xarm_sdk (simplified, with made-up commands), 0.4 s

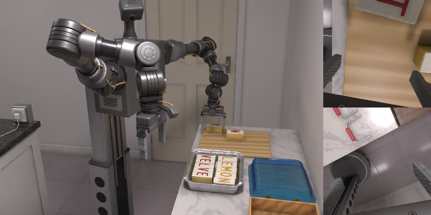R 412 -480 419, 0 0 -100, 0 -100 0, 110. L 284 459 87, 0 -1 -100, 98 18 -1, 110. Base. Camera 910 -1368 932, -43 83 -35, 89 45 -3
right.set_servo_cartesian([412.1, -480.5, 419.5, -179.9, 0.0, 0.0])
right.set_gripper_position(850)
left.set_servo_cartesian([283.7, 458.9, 87.5, -179.7, 0.4, 100.6])
left.set_gripper_position(848)
base.move(0.0, 0.0, 0.0)

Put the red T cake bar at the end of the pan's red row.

right.set_servo_cartesian([412.2, -480.4, 419.5, -180.0, 0.0, 0.0])
left.set_servo_cartesian([263.8, 542.1, 84.6, -179.8, 0.3, 99.7])
